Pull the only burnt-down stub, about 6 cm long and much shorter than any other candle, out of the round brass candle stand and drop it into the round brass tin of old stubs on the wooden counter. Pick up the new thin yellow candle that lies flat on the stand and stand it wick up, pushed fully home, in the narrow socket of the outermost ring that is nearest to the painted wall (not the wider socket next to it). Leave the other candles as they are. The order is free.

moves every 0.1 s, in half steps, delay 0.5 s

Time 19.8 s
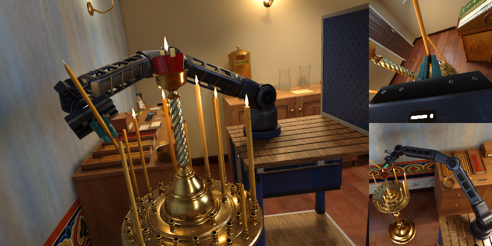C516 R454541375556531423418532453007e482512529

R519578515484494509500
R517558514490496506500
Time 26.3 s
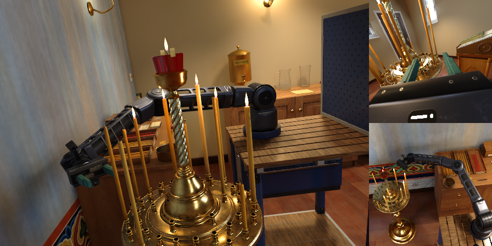C516 R435574400563491423423500437060e462555550

hold
hold
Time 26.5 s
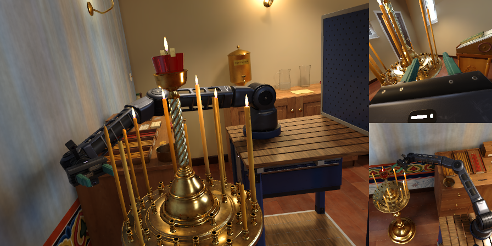C516 R435573400563491423423500437060e462555550

hold
hold
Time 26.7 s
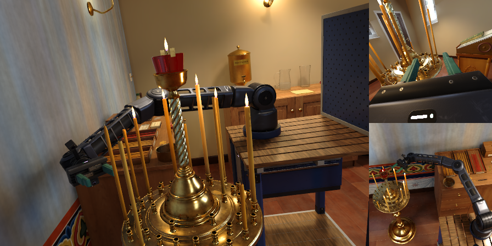C516 R434573400563491423423500437060e462555550

hold
hold
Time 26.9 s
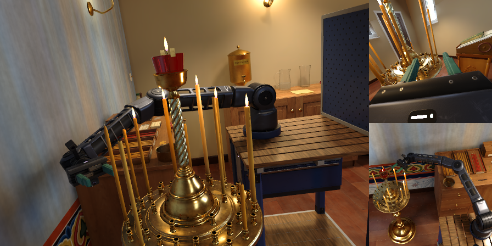C516 R434573400563491423423500437060e462555550

hold
hold
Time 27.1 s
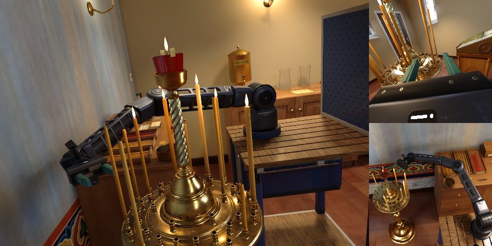C516 R435573400563491423423500437060e462555550

hold
hold
